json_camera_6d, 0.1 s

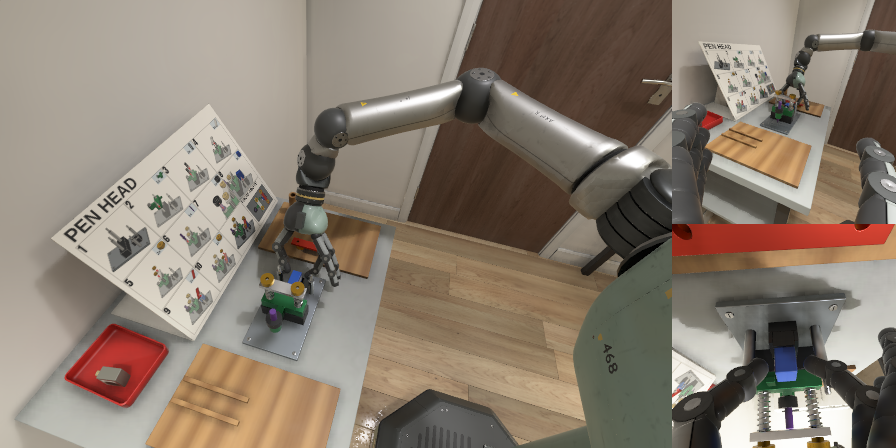R -84 98 687, -19 97 18, 97 21 -13, 31, tips 0 -23 144, 23 85 141, 0 25 146, -23 88 140. L -77 377 216, -8 -70 71, 100 -6 5, 126, tips 0 76 145, 23 -74 147, 0 -74 147, -23 -74 147. Base. Camera 642, 7 -66 -74
{"right": {"position": [-0.084, 0.098, 0.687], "rotation": [0.164, -0.152, 0.975, 0.968, 0.213, -0.130], "gripper": 0.031, "thumb": [0.000, -0.023, 0.144], "index": [0.023, 0.085, 0.141], "middle": [0.000, 0.025, 0.146], "ring": [-0.023, 0.088, 0.140]}, "left": {"position": [-0.077, 0.377, 0.216], "rotation": [-0.003, -0.712, -0.702, 0.997, -0.055, 0.052], "gripper": 0.126, "thumb": [0.000, 0.076, 0.145], "index": [0.023, -0.074, 0.147], "middle": [0.000, -0.074, 0.147], "ring": [-0.023, -0.074, 0.147]}, "base": [0.000, 0.000, 0.000]}

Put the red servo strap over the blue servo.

{"right": {"position": [-0.079, 0.079, 0.689], "rotation": [0.163, -0.151, 0.975, 0.968, 0.214, -0.128], "gripper": 0.055, "thumb": [0.000, -0.039, 0.144], "index": [0.023, 0.098, 0.132], "middle": [0.000, 0.037, 0.146], "ring": [-0.023, 0.100, 0.132]}, "left": {"position": [-0.077, 0.377, 0.216], "rotation": [-0.003, -0.713, -0.702, 0.997, -0.056, 0.052], "gripper": 0.126, "thumb": [0.000, 0.076, 0.145], "index": [0.023, -0.074, 0.147], "middle": [0.000, -0.074, 0.147], "ring": [-0.023, -0.074, 0.147]}, "base": [0.000, 0.000, 0.000]}
